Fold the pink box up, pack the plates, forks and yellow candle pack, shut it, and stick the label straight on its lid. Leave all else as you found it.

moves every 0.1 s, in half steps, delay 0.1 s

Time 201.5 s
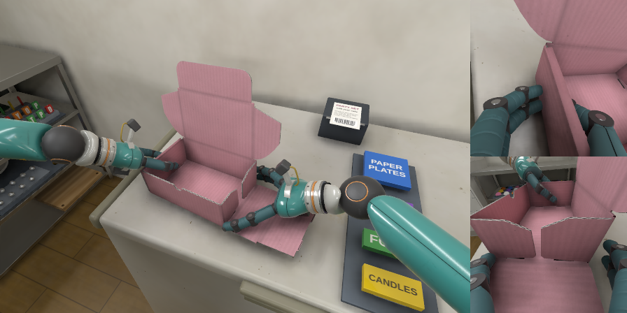C542 R503612344420547539544501590126t500418641i512581642m488581642e579577253 L459613372574558535561466429007t500510642i512485646m488486645e350552328

Rt500508505i500497502m500497502 L496542494m500510497
Rt500505504i500496503m500496503 Lt500494497i500510496
Ri500496503m500496503
Rt500505502i500499501m500499501 Lm500509498
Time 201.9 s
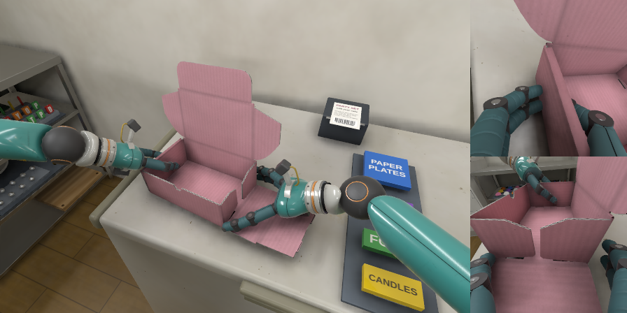C542 R503612344420547539544501590126t500416641i512579644m488579644e579577253 L459613372574557535561466428008t500510642i512485646m488486645e350552328

Rt500512505i500494502m500494502 Lt500494498
Rt500518507i500490503m500490503
Rt500522508i500487504m500487504
Rt500506503i500502499m500502499
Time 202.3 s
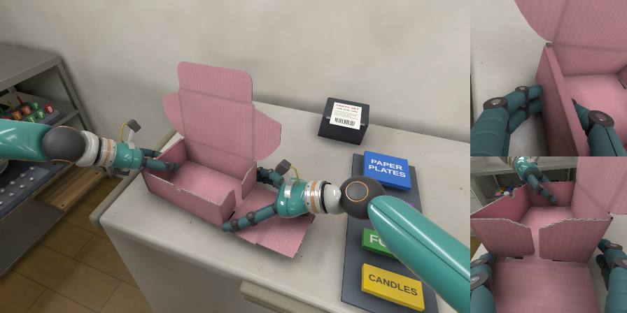C542 R503612343420547538544501590126t500419642i512571647m488571647e579577253 L459613372574557535561466428008t500510642i512485646m488486645e350552328

Rt500505503m500506498
Rt500504502m500507498
hold
Rt500507503
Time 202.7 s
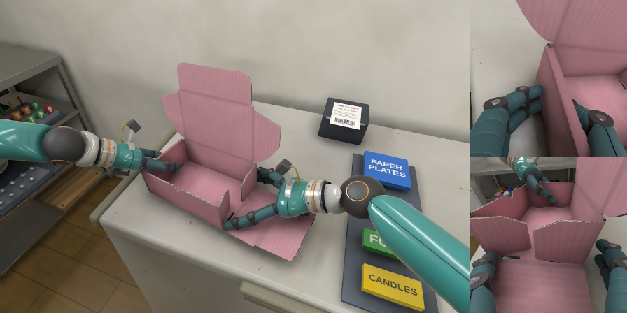C542 R503612344420547539544501590126t500420643i512574646m488575646e579577253 L460613372574557535560466428008t500510643i512485646m488486645e350553328

Rt500508503i500501500
hold
Rt500509504
R500504506t500505502i500504498m500504498 L494540498t500491496i500511496m500511497
R512500500 L494530498t500482490i500518492m500518493
R528494493t500510503i500496501m500496501 L492520498t500479487i500521490m500521491
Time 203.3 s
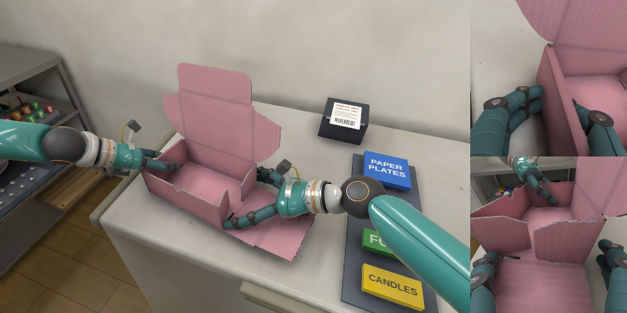C542 R504612344421547539544501590126t500422644i512578644m488578645e579577253 L460613372574557535560466428007t500510643i512486646m488486645e350552328

R547484478504498496500t500503502i500488502m500488502 L490508498i500521490
R557474468508494494500i500489502 L490496502
R555474470514486491500i500488501m500489501 L492488504
R543476476519478487500t500499499i500488500m500488500 L496482502
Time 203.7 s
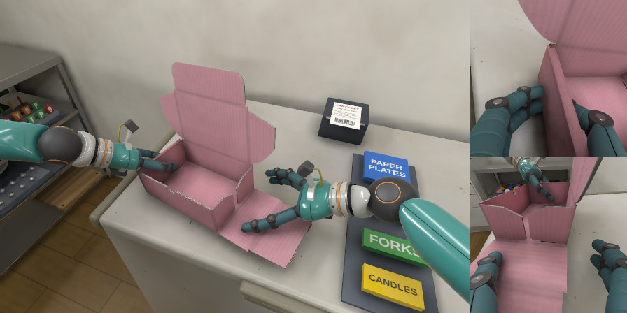C542 R514608339421548539542496591125t500425646i512567647m488566647e582575246 L458612371575556534559465427005t500510642i512488645m488488644e349552327

R535478479521476483500i500488500m500489500 L498484498502498496500
R535478479523474483500i500488500m500489500 L498492494500496498500
R535480479523474483500i500488500m500489500e506478490 L498496490500494496500
R535480479523476483500i500488500m500489500 L498498490500494496500
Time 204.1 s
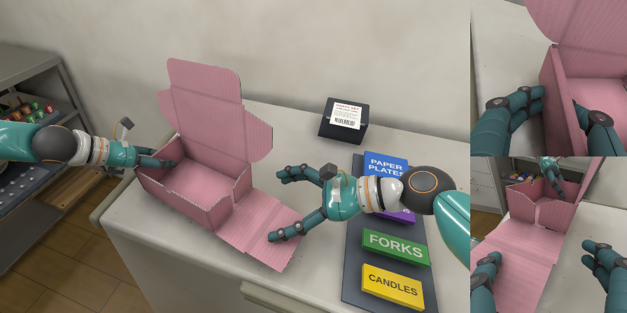C542 R522603334421552532523477595111t500425645i512552647m488553647e584572243 L458610370575555537560465428005t500510642i512488645m488487644e347552326

R531482481521476483500i500488500m500489500 L498500490500494498500
R529486485521476483500i500488500m500488500 L500500490500494498500
R526490491523474483500i500488500m500488500 L498502490498494498500
R520494495521474483500i500488500m500488500 L498502490498494500500
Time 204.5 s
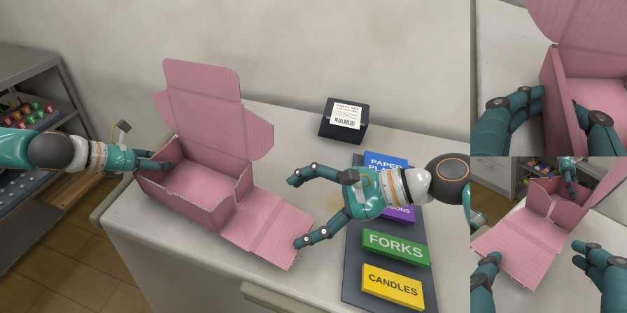C542 R529599330423557527502460592097t500424645i512538647m488539647e585568241 L458610368574553540563465431005t500510642i512488645m488487644e345556325

R516498499521476483500t500510502i500498500m500498500
R514502501523476483500t500525503i500491498m500491498
R512504502523476483500t500538502i500482495m500482495 L500500500
R512504504521476483500t500508498i500497500m500496500 Lt500482490m500521490
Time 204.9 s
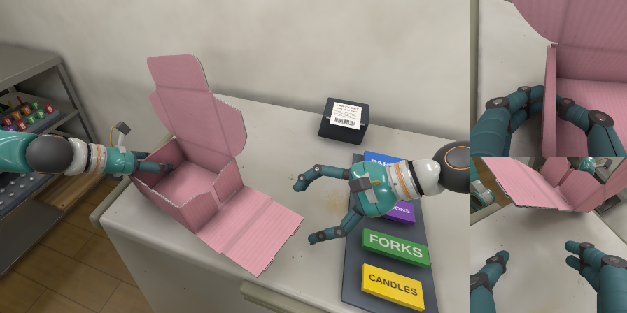C542 R532599330426563522480447583071t500441648i512528646m488529646e585567242 L457610367573554542564465432003t500508641i512488645m488487645e345557324

R512504504521476483500t500504498
R512504502521476483500t500506498
R512502502523476483500t500513499
R512502502523476483500t500512499
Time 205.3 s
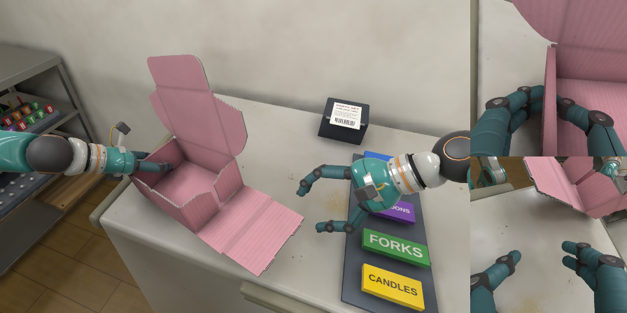C542 R535600330430569520459439568055t500455646i512527646m488527646e584567245 L457610367573554542564465432003t500508641i512488645m488487645e345557324

R512504502521476483500t500512499
R512504502521476483500t500507499i500495499m500495499
R512504502523476483500t500518496i500486496m500485496
R512504502523476483500t500504500i500501500m500501500e502490502
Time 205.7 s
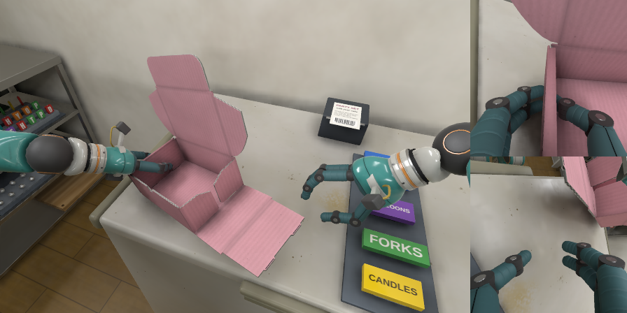C542 R538601331436575519440436548040t500468645i512525646m488525646e584567246 L457610367573554542564465432003t500508641i512488645m488487645e345557324

R512504502521476483500t500509499i500497500m500497500 L500500498500498500500
R512504502521476483500t500496502i500509502m500509502
R508502500512486488500i500506501 Lt500483491m500522489
R502502500504496496500
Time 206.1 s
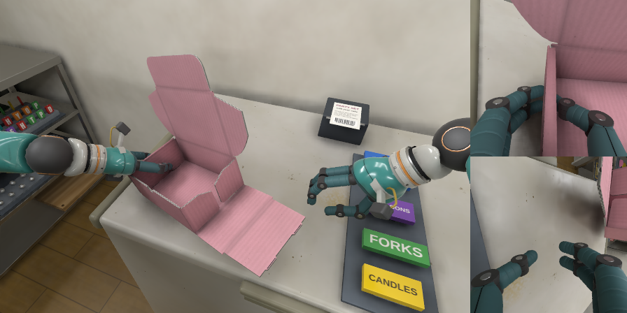C542 R540601331442579520425439526035t500474645i512525646m488526646e584566246 L457610367573554542565465433003t500508641i512488645m488487645e345557324

hold
Rm500501500
Rt500499500 L500500500500500502500
L502504500502496510500
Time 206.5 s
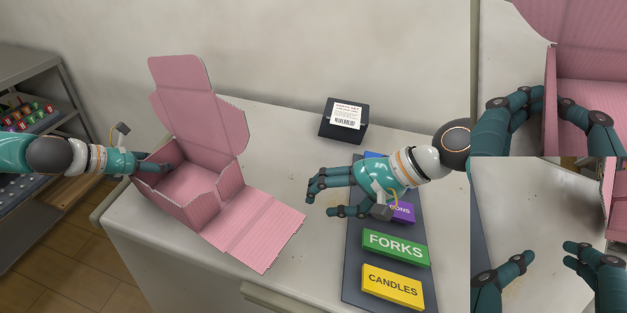C542 R540601331443579521425439526039t500472645i512528646m488528646e584566246 L457610367573554542565465433004t500508641i512488645m488487645e345557324

L502506498505490518500
L504508496507488522500
L504506494507486522500e533500523
L502508496505484520500
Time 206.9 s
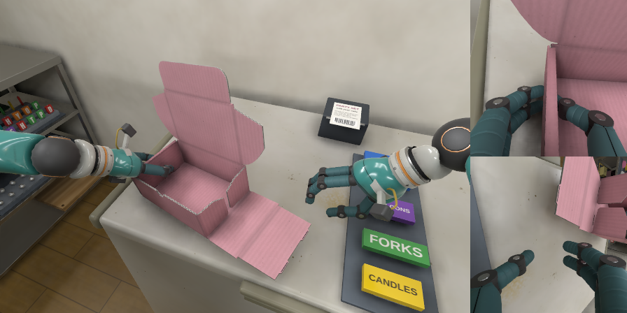C542 R540602331443579520425439526040t500471645i512528646m488528646e584566246 L458612367560562551575479437004t500508641i512488645m488487645e350558328

L502506496503484516500
L502506496502482512500
L504504496502480510500
L504504496500478506500
